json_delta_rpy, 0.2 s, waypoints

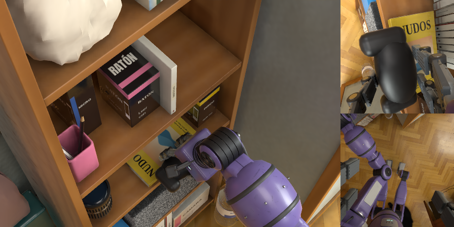R 420 33 594, 0 0 -100, 0 -100 0, 128. L 580 384 62, 29 29 -91, 65 64 41, 64. Camera 31 404 1267, 49 1 -87, 3 -100 0

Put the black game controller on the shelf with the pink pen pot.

{"right": {"position": {"x": -0.5, "y": 0.2, "z": 0.0}, "rotation": {"roll": 0.1, "pitch": -0.1, "yaw": 0.0}}, "left": {"position": {"x": -13.6, "y": -67.4, "z": 102.2}, "rotation": {"roll": 7.6, "pitch": -7.4, "yaw": -0.8}, "grip": 0.46}}
